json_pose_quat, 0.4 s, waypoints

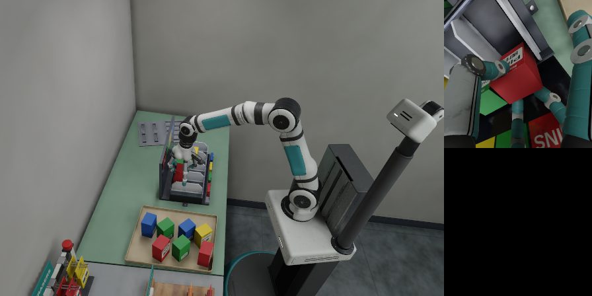R 536 -282 166, 10 -3 -99, 97 -22 11, 48, tips 0 -31 147, 91 -30 144, 18 26 146, -19 26 147, -91 -30 144. Base. Camera 654 774 1228, -21 -73 -65, -98 16 13
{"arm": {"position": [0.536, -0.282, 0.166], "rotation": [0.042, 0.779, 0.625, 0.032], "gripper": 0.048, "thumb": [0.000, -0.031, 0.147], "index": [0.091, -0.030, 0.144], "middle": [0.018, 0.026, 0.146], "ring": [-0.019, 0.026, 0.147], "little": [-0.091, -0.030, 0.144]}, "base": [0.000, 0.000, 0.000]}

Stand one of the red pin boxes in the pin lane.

{"arm": {"position": [0.537, -0.282, 0.153], "gripper": 0.032, "thumb": [0.000, -0.027, 0.145], "index": [0.101, -0.033, 0.139], "middle": [0.018, 0.024, 0.146], "ring": [-0.018, 0.021, 0.145], "little": [-0.101, -0.033, 0.139]}}
